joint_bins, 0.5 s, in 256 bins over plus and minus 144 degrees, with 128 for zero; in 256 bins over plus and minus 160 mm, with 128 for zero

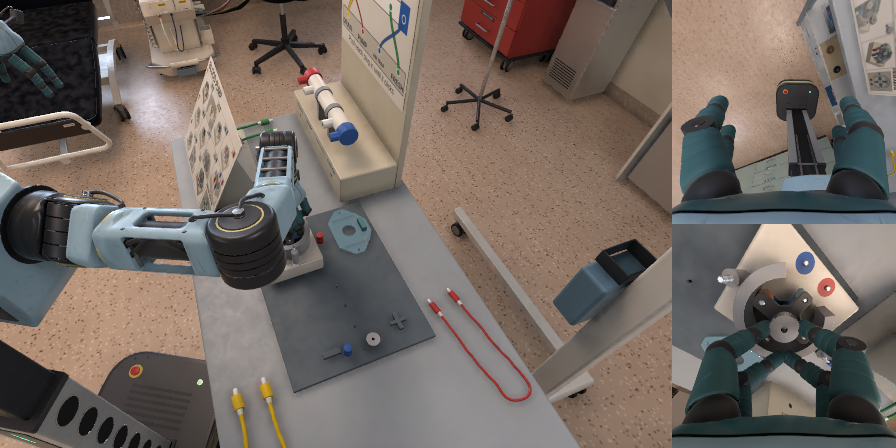R joints 40 104 -54 115 -85 74 121, 347 -467 115, 0 0 -100, 30 95 0, 22, tips 18 -19 131, 19 20 131, -19 5 127, -19 -7 127. L joints 105 35 -72 94 -75 115 -26, 446 137 356, 0 0 -100, 0 -100 0, 112, tips 19 66 131, 19 -66 131, -19 -66 131, -19 66 131. Torso joints 736. Base. Camera -233 -677 848, 62 10 -78, 16 -99 0

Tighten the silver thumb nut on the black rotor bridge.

128 130 127 128 129 127 153 17 128 128 128 128 128 128 128 128 128 128 128 128 128 128 128 128 128 128 128 255 128 128 128 128 128 128 128 128 128 128 128 128 127 128 128 128
